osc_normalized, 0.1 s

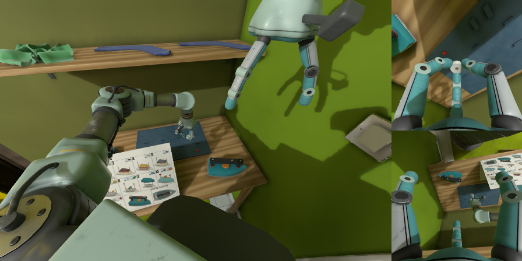R 384 24 586, 0 0 -100, 0 100 0, 142, tips 0 -82 147, 71 41 147, -71 41 147. L 559 298 155, -1 0 -100, -44 90 0, 19, tips 0 18 146, 15 -9 146, -16 -9 146. Base. Camera 102 37 715, 65 30 -70, 42 -91 0

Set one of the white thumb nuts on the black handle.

[0.000, 0.000, 0.000, 0.000, 0.000, 0.000, -1.00, 0.000, 0.000, 0.000, 0.000, 0.000, 0.000, 0.000, 0.000, 0.000, -0.037, -0.118, -0.008, 0.003, 0.001, 0.223, 0.94, 0.000, 0.000, 0.000, 0.000, 0.000, 0.000, 0.000, 0.000, 0.000, 0.000, 0.000, 0.000]
